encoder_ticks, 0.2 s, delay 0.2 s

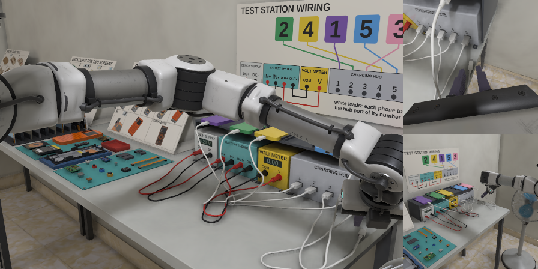R joints 13 90 105 85 -53 -93 -116, 712 -429 49, 64 16 -75, 24 -97 1, 25. Torso joints 638. Camera -11 -479 407, 84 47 -27, 49 -87 -1
2196,3068,3238,3016,1443,994,724,25,638

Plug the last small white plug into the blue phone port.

2197,3042,3249,2969,1461,1018,733,25,638
